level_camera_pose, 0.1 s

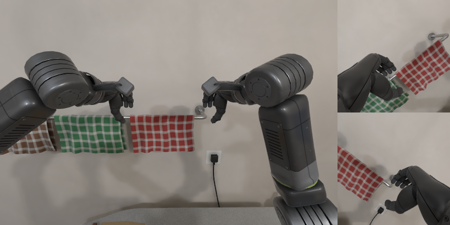R 128 111 444, -10 82 56, -15 -57 81, 47, tips 15 16 124, 21 78 126, 4 78 125, -13 78 122, -28 80 109. L -131 113 443, 10 82 56, -14 57 -81, 47, tips 15 -16 125, 21 -78 125, 4 -78 125, -13 -78 122, -28 -80 109. Base. Head 0 14. Camera 1533, 0 25 97, 100 0 0
R532528361490582556485443581047t500500500i500500500m500500500r500500500l500500500 L467528361510582556486557419047t500500500i500500500m500500500r500500500l500500500 B500500500 E500500

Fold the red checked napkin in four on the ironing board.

R532528361490582556486443581047 L468528360510582556486557419047 B508523500
